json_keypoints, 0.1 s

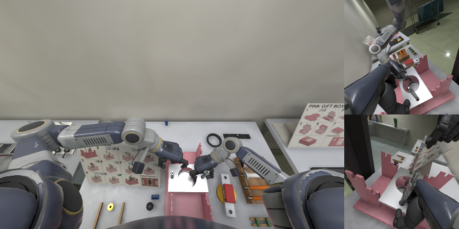R 208 -147 863, -40 -1 -92, 0 100 -1, 26, tips 17 19 109, 16 75 108, 6 45 62, -10 43 56, -22 42 51. L 227 -6 1005, -23 -4 -97, 1 100 -5, 41, tips 15 -9 117, 15 -85 118, 6 -43 74, -10 -40 66, -21 -39 59. Base. Head 0 52. Camera 107 -2 1513, 61 0 -79, 0 -100 0
{"right": {"points": [256.5, -146.3, 972.8, 208.3, -170.5, 863.2, 208.2, -124.3, 862.7], "thumb": [16.9, 18.8, 108.6], "index": [16.2, 75.2, 108.0], "middle": [6.1, 44.9, 62.4], "ring": [-9.7, 42.8, 56.3], "little": [-21.9, 42.0, 51.3]}, "left": {"points": [254.4, -0.3, 1122.0, 227.4, 24.6, 1003.8, 227.0, -36.0, 1006.6], "thumb": [14.9, -8.6, 117.3], "index": [15.4, -85.3, 118.0], "middle": [6.2, -43.2, 74.0], "ring": [-10.2, -39.9, 66.1], "little": [-21.2, -39.4, 59.4]}, "base": [0.0, 0.0, 0.000], "head": [0.000, 0.908]}

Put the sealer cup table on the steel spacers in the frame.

{"right": {"points": [257.0, -145.8, 968.5, 209.3, -160.6, 858.3, 209.2, -129.3, 858.6], "thumb": [17.4, 41.0, 98.1], "index": [20.2, 54.2, 97.9], "middle": [6.0, 44.9, 62.3], "ring": [-9.8, 42.5, 56.7], "little": [-21.6, 41.4, 52.1]}, "left": {"points": [254.5, 0.2, 1121.9, 227.4, 25.2, 1003.7, 227.1, -35.7, 1006.7], "thumb": [15.0, -8.1, 116.9], "index": [15.3, -85.5, 118.1], "middle": [6.3, -43.4, 73.7], "ring": [-10.3, -40.0, 65.6], "little": [-21.3, -38.7, 58.7]}, "base": [-0.1, 0.0, 0.000], "head": [-0.003, 0.906]}
